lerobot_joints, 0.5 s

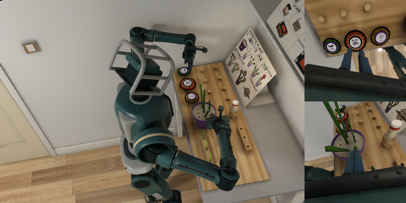R joints 76 32 -101 109 88 -23 -19, 391 73 172, 4 81 -58, 100 -5 0, 0. L joints 65 91 -71 111 88 -85 -4, 353 452 201, 0 0 -100, -43 -90 0, 18. Torso joints 463. Base. Camera 49 -960 1609, 2 65 -76, 98 -15 -10
{"right_j1.pos": 76.1, "right_j2.pos": 32.3, "right_j3.pos": -101.2, "right_j4.pos": 108.9, "right_j5.pos": 88.3, "right_j6.pos": -23.3, "right_j7.pos": -18.8, "right_grip.pos": 0, "left_j1.pos": 65.3, "left_j2.pos": 90.8, "left_j3.pos": -70.9, "left_j4.pos": 111.5, "left_j5.pos": 88.1, "left_j6.pos": -84.6, "left_j7.pos": -4.5, "left_grip.pos": 16, "t1.pos": 462.6, "forward.pos": 0.0, "left.pos": 0.0, "turn_left.pos": 0.0}

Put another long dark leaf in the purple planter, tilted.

{"right_j1.pos": 75.9, "right_j2.pos": 31.8, "right_j3.pos": -101.2, "right_j4.pos": 108.4, "right_j5.pos": 88.0, "right_j6.pos": -23.3, "right_j7.pos": -18.6, "right_grip.pos": 0, "left_j1.pos": 65.3, "left_j2.pos": 90.7, "left_j3.pos": -70.9, "left_j4.pos": 111.4, "left_j5.pos": 88.1, "left_j6.pos": -84.6, "left_j7.pos": -4.5, "left_grip.pos": 16, "t1.pos": 462.5, "forward.pos": 0.2, "left.pos": 0.2, "turn_left.pos": 0.0}
